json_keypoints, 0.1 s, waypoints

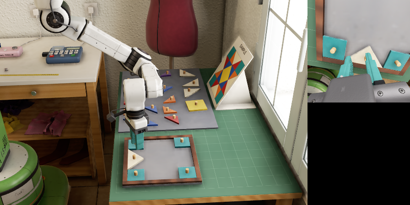R 624 -321 807, 0 0 -100, 40 -92 0, 30. Base. Camera 652 -1467 1652, 3 86 -51, 100 -5 -3
{"arm": {"points": [623.6, -321.3, 927.2, 614.1, -298.1, 807.2, 634.2, -344.4, 807.3]}, "base": [0.0, 0.0, 0.000]}

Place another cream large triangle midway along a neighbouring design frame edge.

{"arm": {"points": [639.6, -295.1, 924.7, 629.6, -271.6, 804.8, 648.7, -318.3, 804.6]}, "base": [-0.1, -0.3, 0.000]}
